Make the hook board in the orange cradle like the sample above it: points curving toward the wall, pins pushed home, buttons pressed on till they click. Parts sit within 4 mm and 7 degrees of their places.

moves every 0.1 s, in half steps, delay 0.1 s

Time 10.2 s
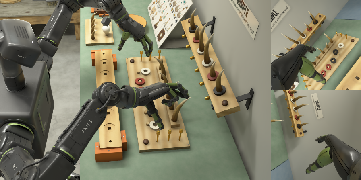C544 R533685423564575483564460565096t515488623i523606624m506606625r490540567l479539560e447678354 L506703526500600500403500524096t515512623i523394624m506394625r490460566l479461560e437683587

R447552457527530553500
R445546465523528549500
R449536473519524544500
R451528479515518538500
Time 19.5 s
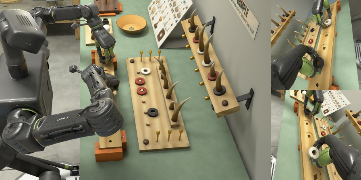C544 R478749509501600501548499588039t515520624i524574625m506574625r490543556l478542551e484681414 L471748570502600499433502574040t515481624i524426626m506426625r490457556l478458551e391723614

hold
Ll501500501
hold
Li499506499
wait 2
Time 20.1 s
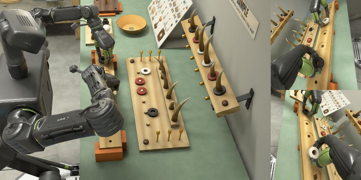C544 R478749509500600501547499588039t515519624i524574625m506574625r490543556l478542551e484681414 L471750572501600499433501575040t515481624i524426625m506426625r490457557l478458552e389725614

L500498496
Lt501495499i499505499m500501499
Lr500500501l500501501
Rt502509499m500496499 Lt501494499
Lt501490499i500506499m500502500
